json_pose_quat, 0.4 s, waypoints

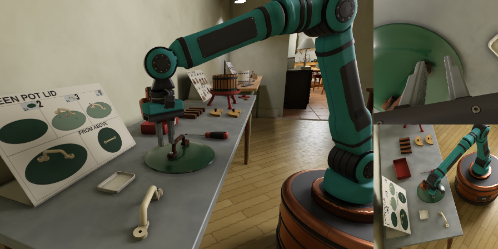R 829 -37 102, 0 1 -100, 96 27 0, 25. Camera 924 527 319, -27 -92 -28, -96 29 -5
{"arm": {"position": [0.829, -0.037, 0.102], "rotation": [0.001, -0.604, -0.797, -0.002], "gripper": 0.025}}

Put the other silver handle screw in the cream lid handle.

{"arm": {"position": [0.811, -0.074, 0.101], "rotation": [0.001, -0.877, -0.481, 0.002]}}
